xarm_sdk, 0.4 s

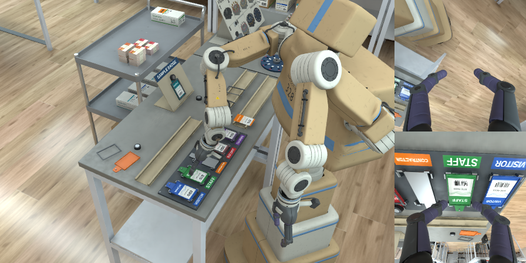R 418 -133 62, 22 -23 -95, 74 67 1, 48, tips 0 -33 146, 0 32 146. L 324 334 225, 0 0 -100, 22 98 0, 53, tips 0 35 146, 0 -35 147. Base. Camera 768 893 1204, -25 -71 -66, -94 33 0
right.set_servo_cartesian([417.6, -133.4, 61.7, 179.5, 18.5, 131.8])
right.set_gripper_position(326)
right.move_thumb(0.0, -33.1, 145.9)
right.move_index(0.0, 31.9, 146.3)
left.set_servo_cartesian([324.5, 333.6, 225.2, -180.0, 0.1, 167.5])
left.set_gripper_position(360)
left.move_thumb(0.0, 35.3, 145.9)
left.move_index(0.0, -34.6, 146.7)
base.move(0.0, 0.0, 0.0)

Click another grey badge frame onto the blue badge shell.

right.set_servo_cartesian([416.5, -132.6, 62.0, 179.6, 18.5, 131.8])
right.set_gripper_position(328)
right.move_index(0.0, 32.2, 146.3)
left.set_servo_cartesian([323.1, 334.9, 225.2, -179.9, 0.2, 167.5])
left.set_gripper_position(359)
left.move_thumb(0.0, 35.3, 146.0)
left.move_index(0.0, -35.3, 146.8)
base.move(10.2, -8.5, 2.5)
